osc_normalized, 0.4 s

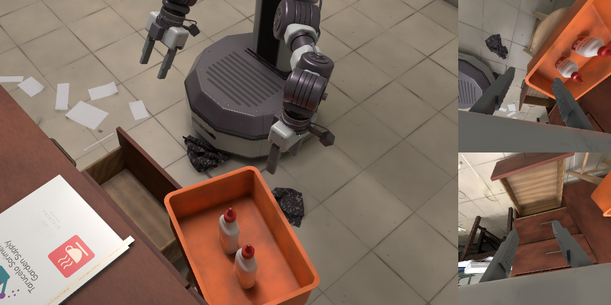R 548 117 690, 50 0 -87, -1 100 0, 64. L 503 550 682, 11 -2 -99, 99 6 10, 72. Camera 1093 950 1636, -43 -42 -80, -73 68 4

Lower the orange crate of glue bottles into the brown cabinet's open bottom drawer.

[0.253, 0.115, 0.112, 0.006, -0.086, -0.007, -0.15, 0.170, 0.188, 0.145, 0.010, -0.022, -0.423, -0.30]
